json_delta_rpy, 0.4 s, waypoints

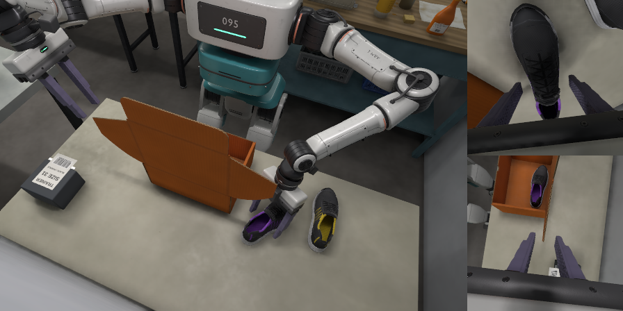R 522 -227 329, 0 34 -94, 100 0 0, 40. L 520 276 54, 35 -9 -93, 51 86 11, 95. Base. Camera 832 264 835, -52 -17 -83, -37 93 4

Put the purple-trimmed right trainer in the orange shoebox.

{"right": {"position": {"x": -0.1, "y": 0.0, "z": 0.0}}, "left": {"position": {"x": 7.3, "y": -1.6, "z": -17.2}, "rotation": {"roll": 0.0, "pitch": 0.1, "yaw": 0.0}, "grip": 0.43}, "base": {"forward": -0.2, "left": 0.0, "turn_left": 0.0}}
